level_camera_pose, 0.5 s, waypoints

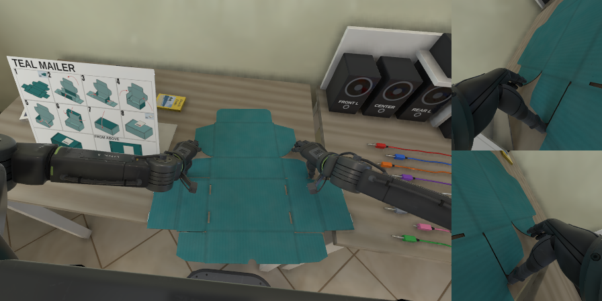R 245 579 352, 8 97 25, -40 -20 90, 81, tips 12 -12 103, 18 89 104, 3 90 105, -11 90 102, -24 88 86. L -111 579 355, -7 97 24, -41 19 -89, 81, tips 13 11 103, 18 -89 104, 3 -90 105, -11 -90 102, -24 -88 86. Base. Head 5 55. Camera 1397, 0 82 57, 100 0 0
R561645338508597525460480590081t500500500i500500500m500500500r500500500l500500500 L472645339493597524459519411081t500500500i500500500m500500500r500500500l500500500 B500500500 E500500

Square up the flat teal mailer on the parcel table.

R554645320509597524467481592081t506502501 L465645327495597525453520414081t504500500
